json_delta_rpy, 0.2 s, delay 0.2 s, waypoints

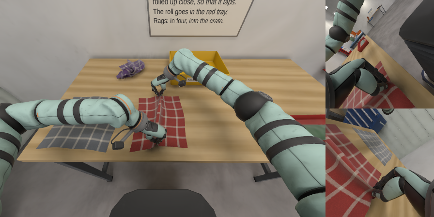R 589 24 43, 0 3 -100, 0 100 3, 0, tips 13 28 105, 18 38 104, 4 38 105. L 343 18 42, 0 -3 -100, 0 100 -3, 0, tips 12 -26 103, 18 -36 103, 4 -35 103. Base. Head 0 42. Camera 167 1 468, 61 0 -79, 0 -100 0

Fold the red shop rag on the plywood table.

{"right": {"position": {"x": 0.0, "y": 0.0, "z": 40.0}, "thumb": {"thumb_x": 3.0, "thumb_y": 29.5, "thumb_z": -13.1}, "index": {"index_x": -3.1, "index_y": -16.7, "index_z": -10.2}, "middle": {"middle_x": 0.0, "middle_y": -8.8, "middle_z": -5.8}}, "left": {"position": {"x": 0.0, "y": 0.0, "z": 40.0}, "thumb": {"thumb_x": 3.3, "thumb_y": -24.2, "thumb_z": -10.1}, "index": {"index_x": -3.2, "index_y": 15.1, "index_z": -9.5}, "middle": {"middle_x": 0.1, "middle_y": 6.7, "middle_z": -4.2}}, "head": {"pan": 0.0, "tilt": -0.2}}
